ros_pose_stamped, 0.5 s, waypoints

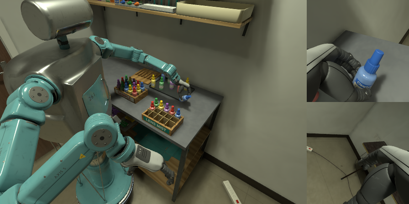R 439 -348 287, 0 0 -100, 100 0 0, 96, tips 15 -12 123, 21 106 124, 4 106 125. L 576 334 85, 11 -29 -95, -83 -55 7, 31, tips 16 -24 124, 24 -70 125, 7 -70 125. Base. Camera 478 -581 752, -10 78 -62, 99 14 1
right_pose: {position: {x: 0.4387, y: -0.3484, z: 0.2873}, orientation: {x: -0.706, y: -0.708, z: -0.001, w: 0.001}}
right_gripper: {position: 0.0960}
right_thumb: {thumb_x: 0.0150, thumb_y: -0.0120, thumb_z: 0.1231}
right_index: {index_x: 0.0212, index_y: 0.1056, index_z: 0.1243}
right_middle: {middle_x: 0.0040, middle_y: 0.1063, middle_z: 0.1253}
left_pose: {position: {x: 0.5757, y: 0.3335, z: 0.0855}, orientation: {x: 0.872, y: -0.463, z: 0.118, w: 0.105}}
left_gripper: {position: 0.0311}
left_thumb: {thumb_x: 0.0156, thumb_y: -0.0239, thumb_z: 0.1237}
left_index: {index_x: 0.0235, index_y: -0.0702, index_z: 0.1248}
left_middle: {middle_x: 0.0068, middle_y: -0.0699, middle_z: 0.1247}
base: {forward: 0.0000, left: 0.0000, turn_left: 0.000}

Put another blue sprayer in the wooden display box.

right_pose: {position: {x: 0.4387, y: -0.3484, z: 0.2873}, orientation: {x: -0.706, y: -0.708, z: 0.000, w: 0.001}}
left_pose: {position: {x: 0.6033, y: 0.3102, z: 0.0845}, orientation: {x: 0.795, y: -0.437, z: 0.362, w: 0.215}}
left_gripper: {position: 0.0165}
left_thumb: {thumb_x: 0.0165, thumb_y: -0.0382, thumb_z: 0.1200}
left_index: {index_x: 0.0227, index_y: -0.0631, index_z: 0.1231}
left_middle: {middle_x: 0.0065, middle_y: -0.0628, middle_z: 0.1226}
base: {forward: -0.0001, left: 0.0001, turn_left: 0.000}
